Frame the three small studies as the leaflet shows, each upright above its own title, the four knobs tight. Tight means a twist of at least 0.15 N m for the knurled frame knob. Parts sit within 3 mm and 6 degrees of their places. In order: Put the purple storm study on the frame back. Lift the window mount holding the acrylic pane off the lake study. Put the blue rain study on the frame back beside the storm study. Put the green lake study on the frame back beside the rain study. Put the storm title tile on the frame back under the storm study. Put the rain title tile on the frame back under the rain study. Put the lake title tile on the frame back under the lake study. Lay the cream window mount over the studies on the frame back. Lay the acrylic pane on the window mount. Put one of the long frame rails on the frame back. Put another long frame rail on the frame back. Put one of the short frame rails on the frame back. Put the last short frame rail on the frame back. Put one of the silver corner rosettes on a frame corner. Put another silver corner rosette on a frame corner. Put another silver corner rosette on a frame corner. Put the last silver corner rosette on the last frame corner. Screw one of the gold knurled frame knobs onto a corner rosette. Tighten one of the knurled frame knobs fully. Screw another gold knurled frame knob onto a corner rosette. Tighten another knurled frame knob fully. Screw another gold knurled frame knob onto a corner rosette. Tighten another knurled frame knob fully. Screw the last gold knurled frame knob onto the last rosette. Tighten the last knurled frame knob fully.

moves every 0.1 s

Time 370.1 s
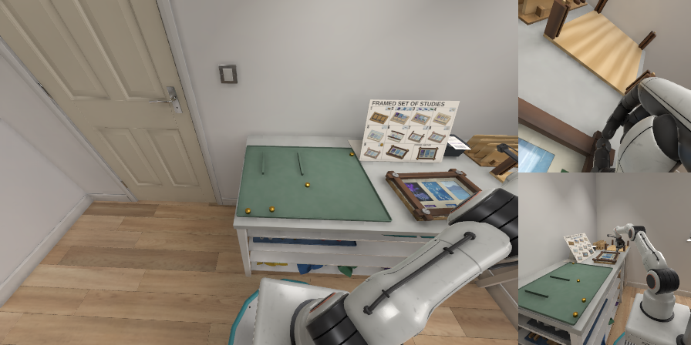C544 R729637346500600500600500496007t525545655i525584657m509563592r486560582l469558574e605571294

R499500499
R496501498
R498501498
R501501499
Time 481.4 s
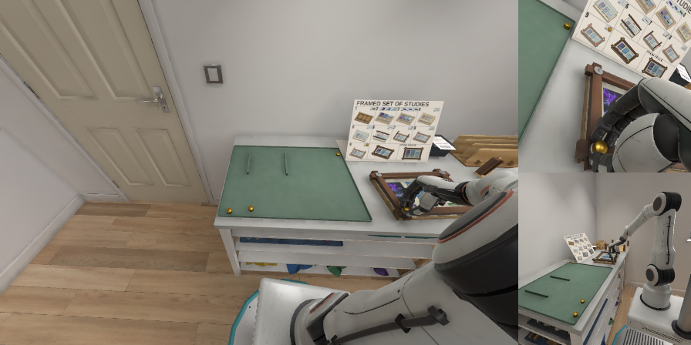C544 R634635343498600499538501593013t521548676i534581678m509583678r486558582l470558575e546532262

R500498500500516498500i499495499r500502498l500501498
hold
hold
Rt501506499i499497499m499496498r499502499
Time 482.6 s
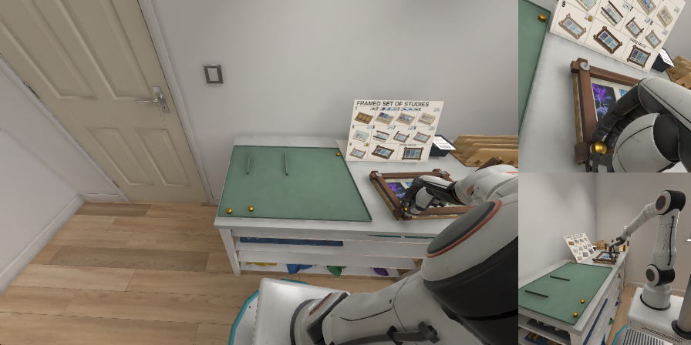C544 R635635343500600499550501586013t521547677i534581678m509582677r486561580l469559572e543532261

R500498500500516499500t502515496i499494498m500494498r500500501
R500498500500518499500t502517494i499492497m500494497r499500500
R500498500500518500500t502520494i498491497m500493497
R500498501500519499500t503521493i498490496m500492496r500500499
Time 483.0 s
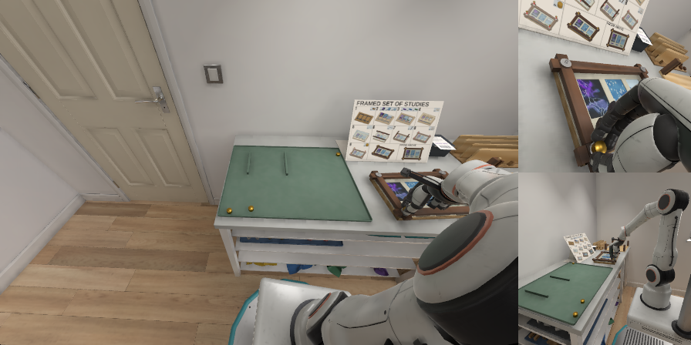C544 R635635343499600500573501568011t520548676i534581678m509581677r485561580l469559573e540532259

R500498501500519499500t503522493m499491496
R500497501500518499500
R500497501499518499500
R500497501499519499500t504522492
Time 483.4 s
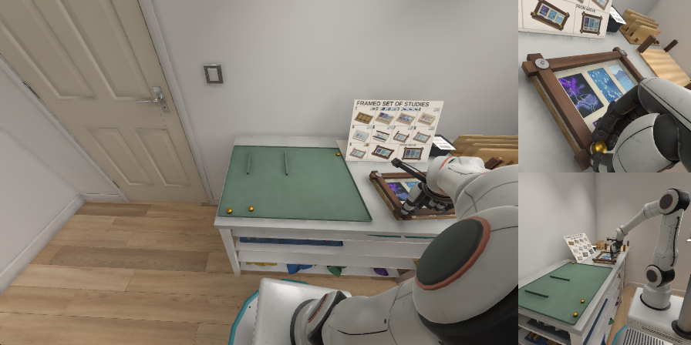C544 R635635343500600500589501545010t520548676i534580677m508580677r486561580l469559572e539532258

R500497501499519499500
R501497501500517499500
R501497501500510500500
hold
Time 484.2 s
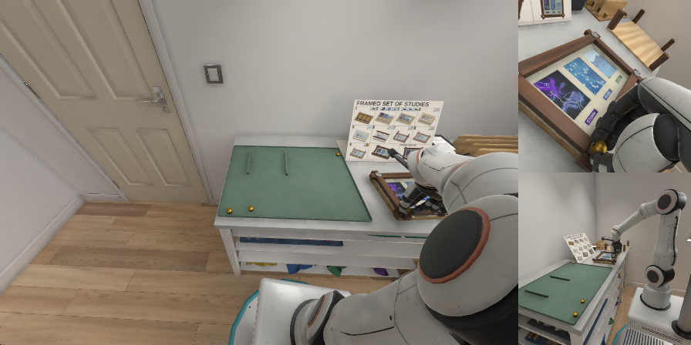C544 R635635343499600500598501519010t520548676i534580678m508580677r486561580l469559572e541532260

R501497501500538499500
R501497501499543499500
R501497501499542500500
R501497502499526500500
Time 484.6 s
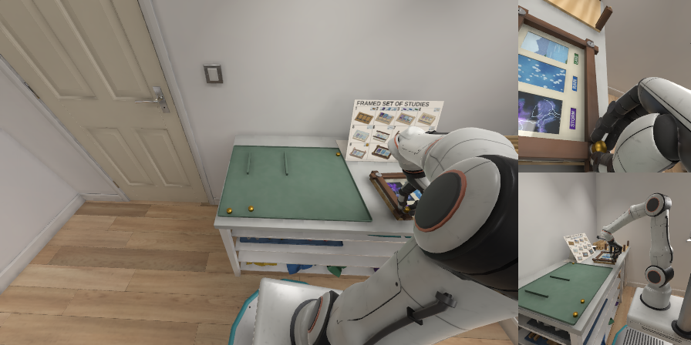C544 R634635343500600501589500455010t520548676i534580677m508580677r486561580l469559572e549533272

R501497501499509500500
hold
hold
R501497500499521500500
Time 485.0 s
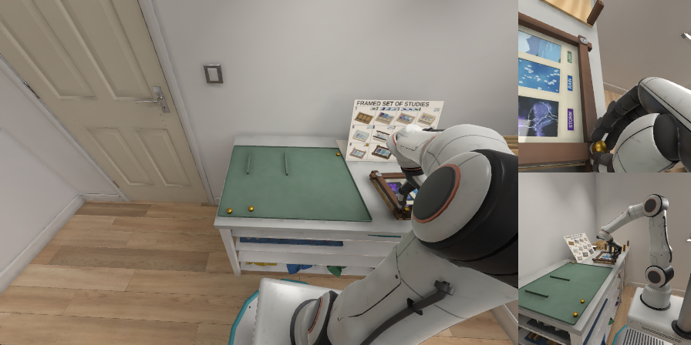C544 R635635343500600500586500449010t520549676i534581678m508580677r486561580l469559572e551534275

R501497499500542500500
R501498500500550500500
R501498500499548500500
R500499500499530501500
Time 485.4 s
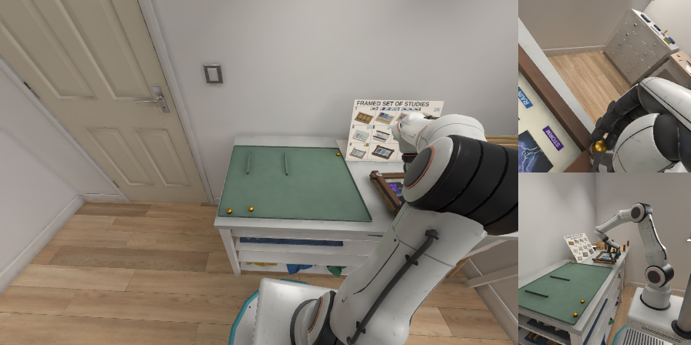C544 R635635343501600500534499406010t520549676i534581678m508581677r486561580l469559572e561541290

hold
R500497499
R500497499500500500500
hold
hold
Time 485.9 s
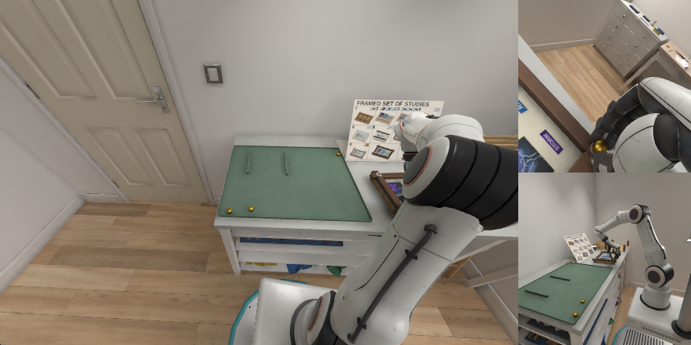C544 R635635343500600499530499405010t520549676i534581678m508581677r486561580l469559572e564542293

R500497499500521500500
R500497498500543500500t505521493i497490496
R500499499500551500500
R500498499500548500500
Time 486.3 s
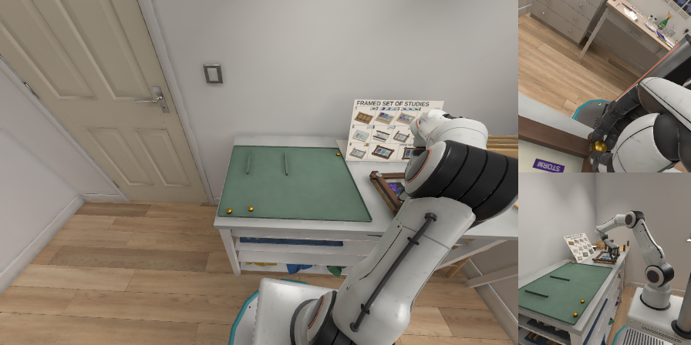C544 R635635343501600499473499404011t521549676i534581678m508581677r486561580l469559572e572549299

R499498499501531500500
hold
hold
hold
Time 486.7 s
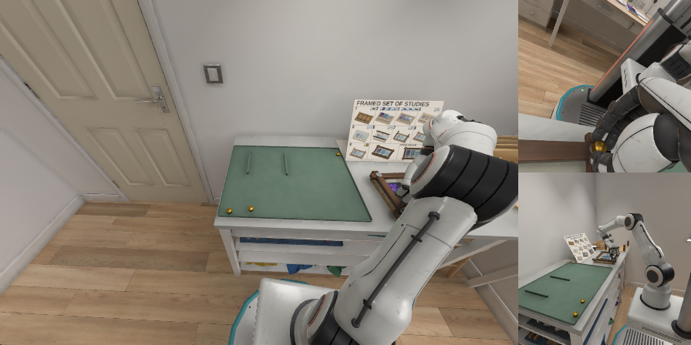C544 R635635343500600500456500410011t521549676i534581678m508581677r486561580l469559572e577552301

R499498499500522500500
R499498499500543499500
R500498498500547500500
R499498498501545500500
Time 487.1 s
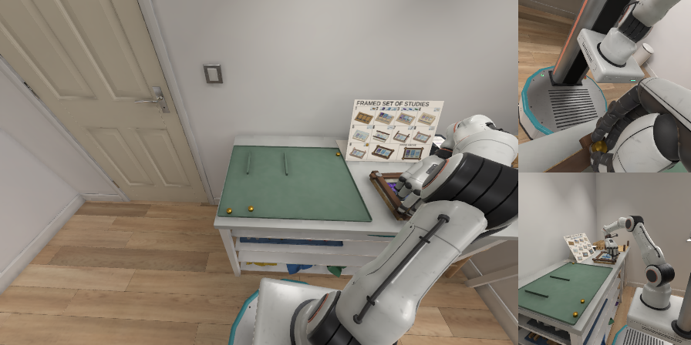C544 R635635343500600498415499448011t520549676i534581677m508581677r486561580l469559572e584555299

R499498498501532500500
R499498498502514500500
hold
hold
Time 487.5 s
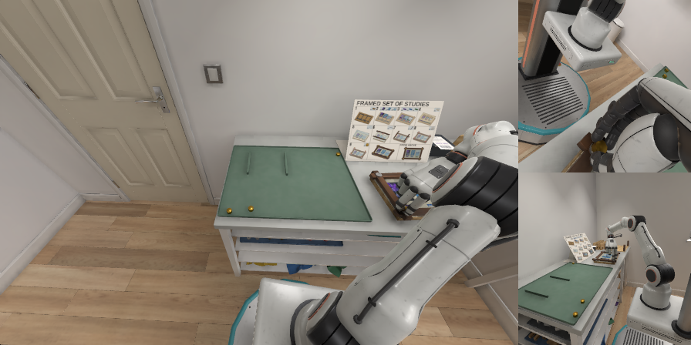C544 R635635343500600499406500466011t520549676i533581677m508581677r486561580l469559572e586555296

R499498499500500500500t504517495i498492498m500492497
Rt502508498i499496499m500497499
Rt500499500i500500499m500501500
Ri500501500
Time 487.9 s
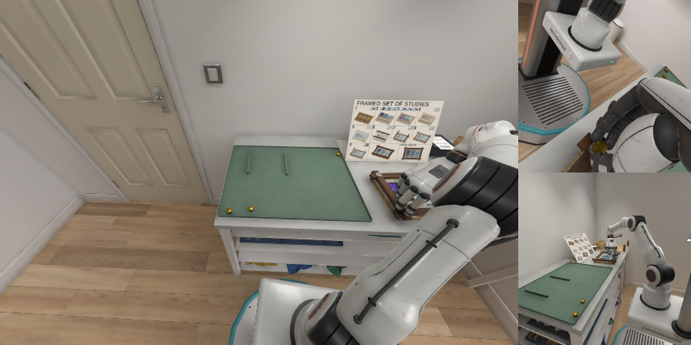C544 R635634343500600499406500466013t520547676i534582678m508582677r486561580l469559572e586555296

Rt500499500i500502500m500502500
Rt500499500i500502500m500502500
Rt500497500i500503500m500504500
Rt500496500i500503500m500504500
Rt500498500i500503500r500500501l500500501
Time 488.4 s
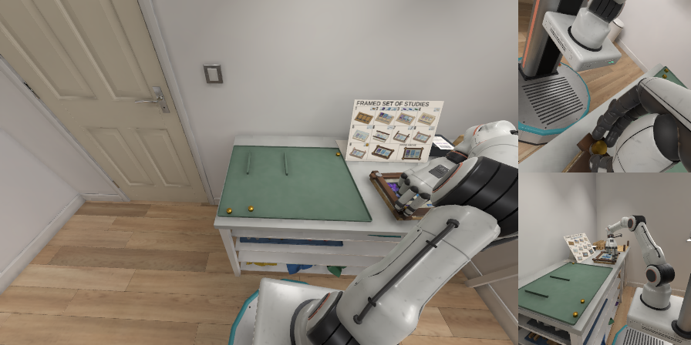C544 R635634343500600499406500466022t520543676i534586678m508587678r486561580l469559572e586555296

Rt501500500i500503500m500503500r500498506l501497504
Rt501500500i500503500m501503500r500498505l501497508
R499498500r500498509l500499505
R499497500l500500503
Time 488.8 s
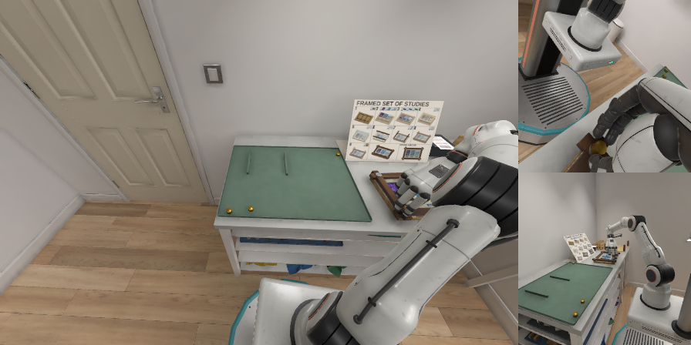C544 R635634343500600499406500466025t521543676i534589678m509590678r486558588l469556579e586555296

R500497500500487500500i500501500r500499507l501500502
R500498499500469500500r500500503l501500502
R499499500500457500500r500500502l501500502
R499499500500451500500r500499501l500500502
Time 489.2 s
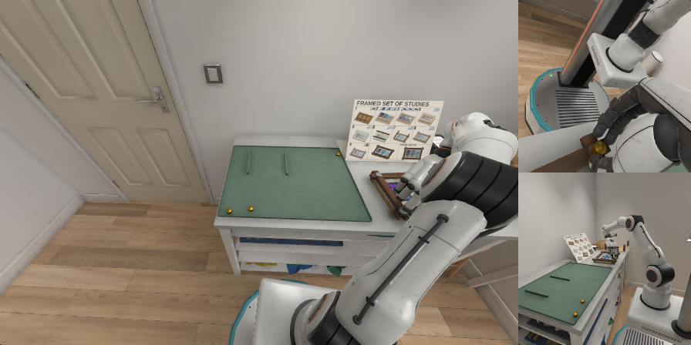C544 R635634343500600501432501427025t521543676i534590678m509590678r486558593l470556582e583555299

R499499500499449500500r500499501l500500502
R499499500498448500500l500500502
R499498500499448500500
R499498500499449500500l501499501
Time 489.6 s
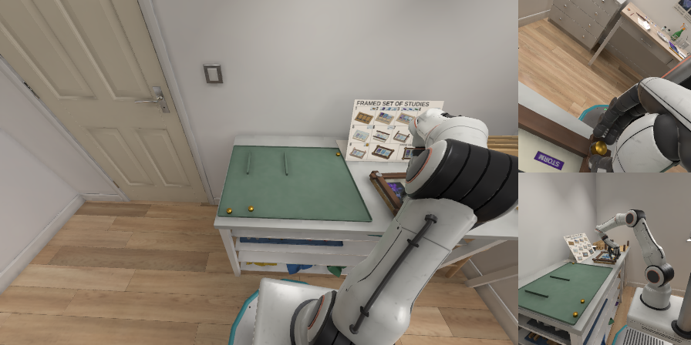C544 R635634343499600500502500400025t521543676i534590678m509590678r486557594l469556584e571548298

R499498499499449499500
R499498500500449499500
R498497500500449500500
R498498500500449500500
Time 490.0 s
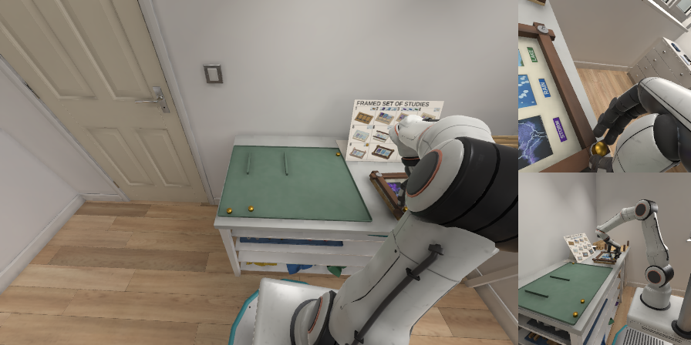C544 R635634343499600499564500423025t521543676i534590678m509590678r486557594l470555584e557538285

R498499499501458499500
R498500499501478499500
hold
hold
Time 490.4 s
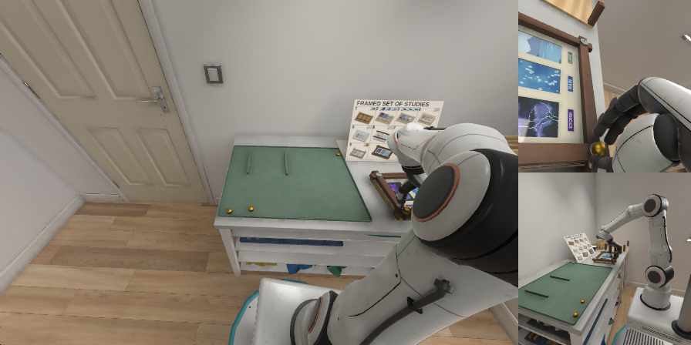C544 R635634343500600499588500453025t521543676i534590678m509590678r486557594l470555584e551534275

R500500499
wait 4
R500500500
hold
R499500499
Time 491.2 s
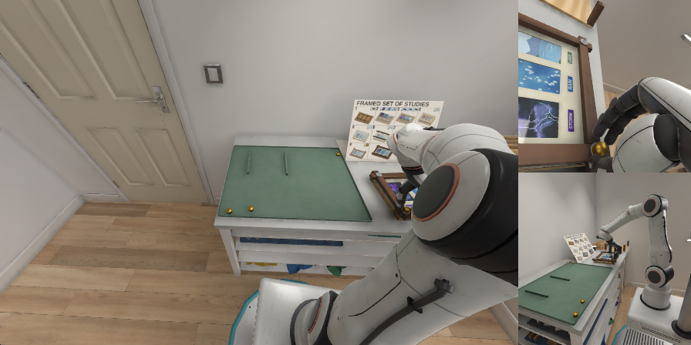C544 R635634343500600499588500452025t521543676i534590678m509590678r486557594l470555584e551534275

R499500499
hold
Ri500499500m500498500
Rt501503500i500496500m500496500
Rm500496500
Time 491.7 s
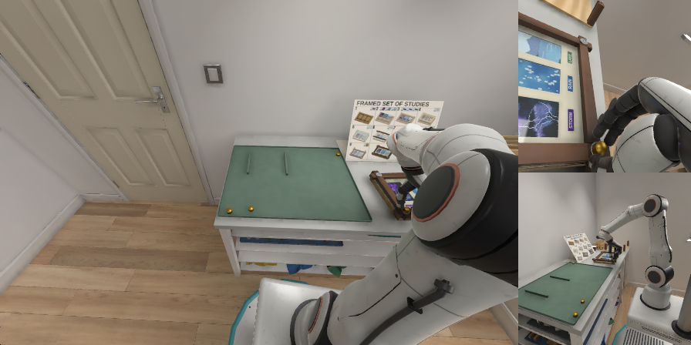C544 R635634343500600499588499452021t521545676i534588678m509587678r486557594l470555584e551534275

Ri500496500m500496500
Rt500502500i500496500m500496500
Rt500502500i500496500m500496500
Rt500499501i500496500m500501500
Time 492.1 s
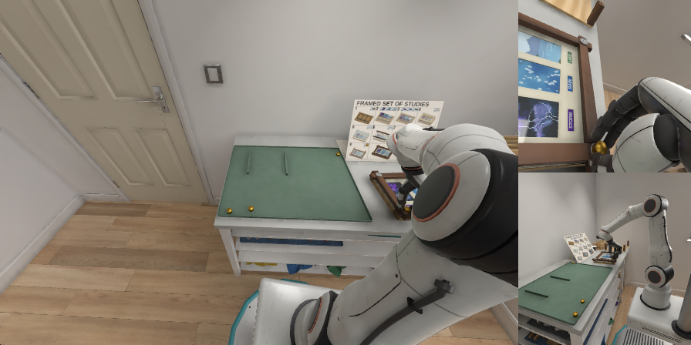C544 R635634343500600499588499452016t521546676i534583678m509584678r486557594l470555584e551534275

Rt500498500i500495500m500501500
Rt500498500i500495500
Rt500503499i499499499m500498499
Rt501512498i499496498m500495498r500501497l500501498
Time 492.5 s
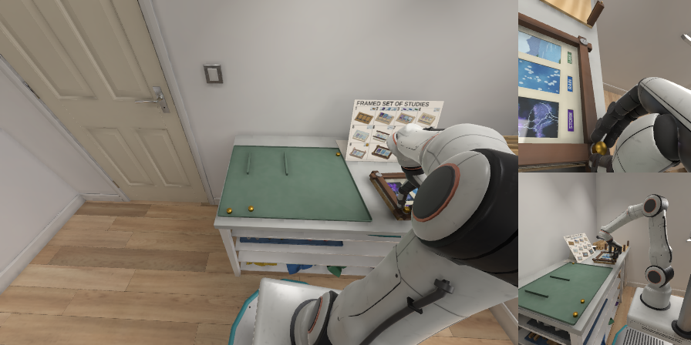C544 R635634343500600499588499452015t521546676i534581678m509584678r486557594l470555584e551534275

Rt502520494i498492496m500491496r500500496l501500496
R500499499500502500500t501517495i498492497r500500496l501501496
R500499499500519500500t501515496m499492497r500500496l501501496
R500499499500539500500t501515496r500500496l501501496
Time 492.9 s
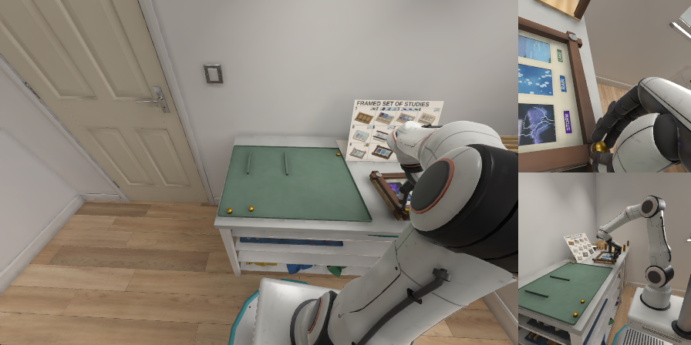C544 R635634343500600500577500436012t521549676i533580677m509583677r486557588l470557579e552535278

R500499499500549499500t502518494i498491497m499491496r500501496
R500500499500549500500t502520494i498490497m500490496r500501496l500501497
R500500499500532500500t503521493m500489495r499501496l500501497
R500500500499512501500i498490496r499501496l500501497
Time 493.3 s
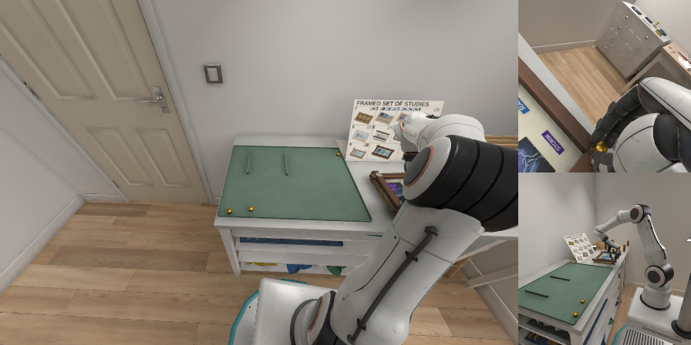C544 R635634343501600500530500405011t520549676i533579678m509584677r486558583l470558575e563542292

Rl500501497
Rt504518494i498492497m499490496r500502498
R499499499500502500500t505521493i498491497m499488495r500502498l500501499
R499499499501519500500
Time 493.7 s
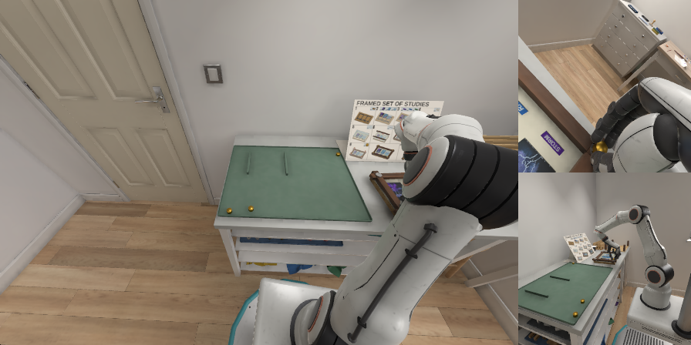C544 R635634343500600499526499403011t520549676i534579678m509584677r486560580l469559572e564543293

R499500498501539499500r499502499
R499500499500549500500
R499500499500550500500
R499500499500533501500
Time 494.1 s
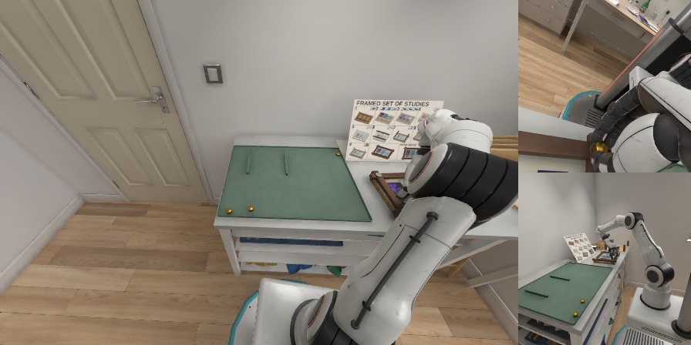C544 R635634343501600499466500406010t520550676i534579678m509584677r485561580l469559572e575551300

hold
hold
R498500500501500500500
hold
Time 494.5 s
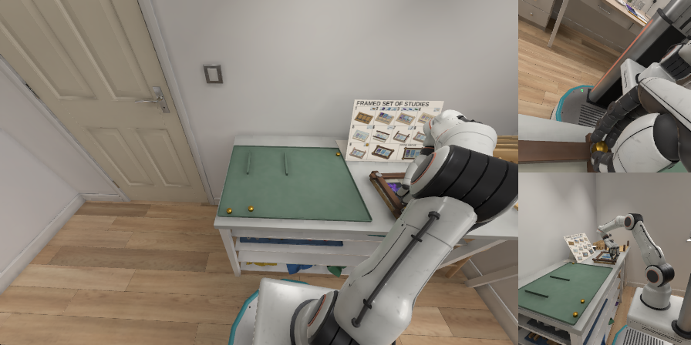C544 R635634343500600499455500410010t519550676i534579678m509584677r485561580l469559572e578552301

hold
Rt505517495i498492497m500491496
Rt502506499i499497499m500496499
Rt500499500i500501500m500501500
Rt500499500i500501500
Rt500499500i500502500m500502500
Rt500498500i500502500m500502500
Rt500495500i499505500m500505500r500499501l500499501
Rt501495500i499508500m500504500r500499502l501497504
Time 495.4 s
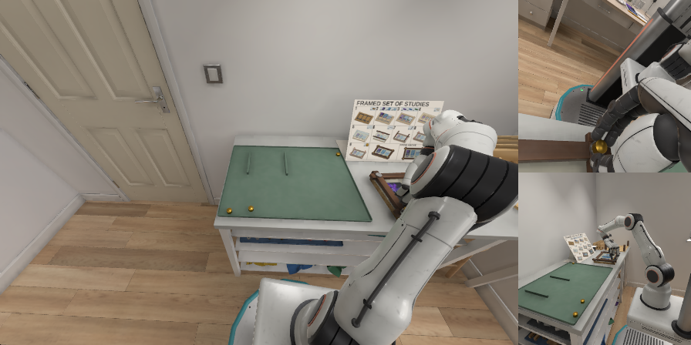C544 R635635343500600500455500410019t519546676i534584678m509588678r485561580l469559573e577552301

Rt502497500i499509499m500502500r500497509l500498504
Ri500504500r500499506l501498508
Rr500499504
R499499498r500500503l501500504
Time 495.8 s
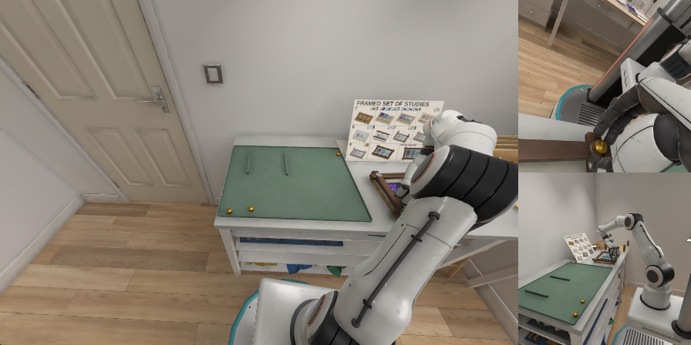C544 R635635343500600500456500410026t521543676i534591678m509590678r486558587l469556581e577552301

Rt500501500i500499500m500498500r500499506l501499504
Rt500504501i500495500m500495500
R499499499
Rt500504500i500495500m500495500
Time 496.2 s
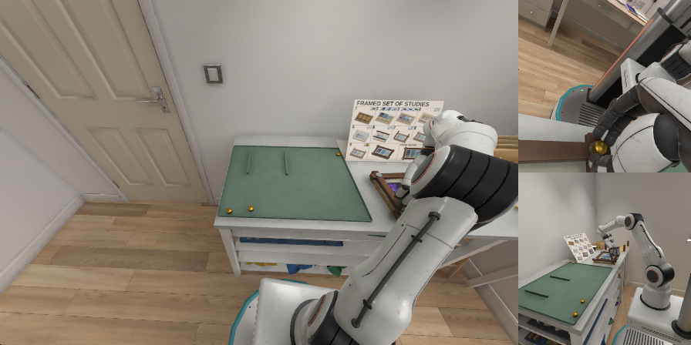C544 R635635343500600500456500410019t521546677i534587678m509586678r486557593l470555585e577552301

Rt500506500i500495500m500495500
R499499499t500501500i500495500m500495500
Ri500495500m500499500
Rt501506498i500498499m500498499
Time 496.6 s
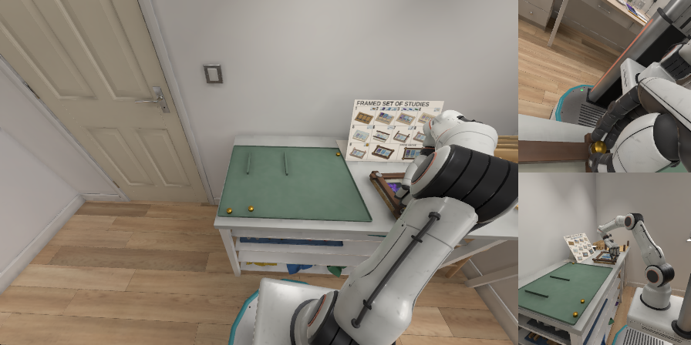C544 R634634343500600500456500410014t521547677i534582678m509583678r486557593l470555585e577552300

Rt501516496i499495498m500494497r500500498l500501497
Rt502521494i498493497m500491496r500500496l501501496
R499499499500502500500t502519494r500500496
R499499498500519500500t502521493i498492497m499491496r500500496l501501496
R499499498500539499500t502523492i498491496m499490495r500501496
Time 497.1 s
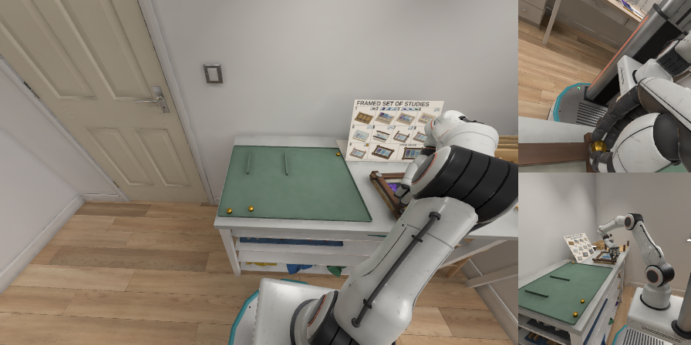C544 R635635343500600499446500416011t520549677i534582678m509582678r486557589l470556580e579553300

R499499498500547500500t504525492i498490497m499489495r500501496l501501497
R498499498501547500500t506525492i498491497r500501496l500501497
R498499499501535500500r500501496l500501497
R498499499501516500500t510525492r500501496l500501497
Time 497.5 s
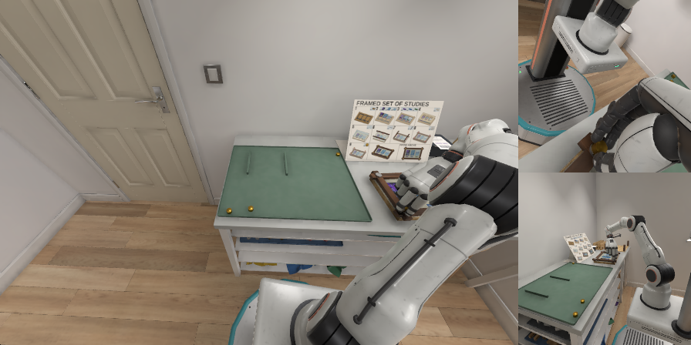C544 R635635343501600498407500463010t515550676i534580677m509582678r486558584l470558576e585555297

R498498499
Rt512525492m499488495r499501497l500501498
hold
Rt513525492r499502498l500501499
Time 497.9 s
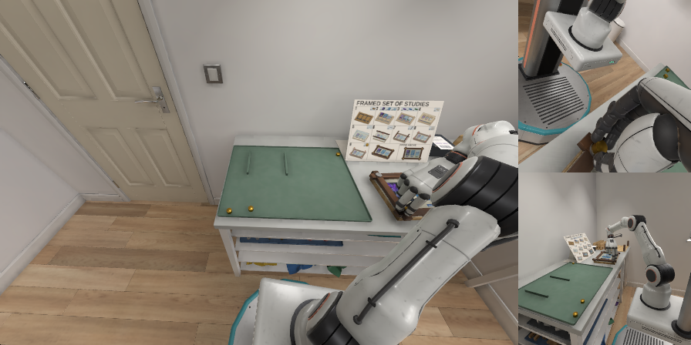C544 R635635343500600499406500466009t515550676i534580677m508581678r486559580l469559573e585554296

Rt509516496i499494498m500493497r500501499
Rt502504499i500498499m500499499r500500501
Rt499499500i500501500m500501500r500499501l500499501
Rt500499500i499502500m500502500
Rt500499500i499502500m500502500
